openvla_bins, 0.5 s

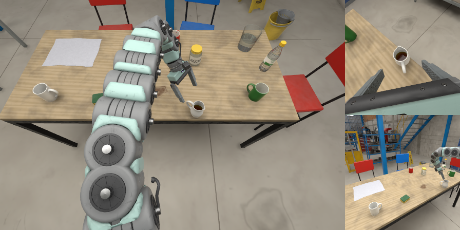R 81 -119 761, 41 63 66, -57 74 -35, 110. Base. Camera 1563, 0 -42 -91

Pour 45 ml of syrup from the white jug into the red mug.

128 135 142 128 128 128 255 128 128 128
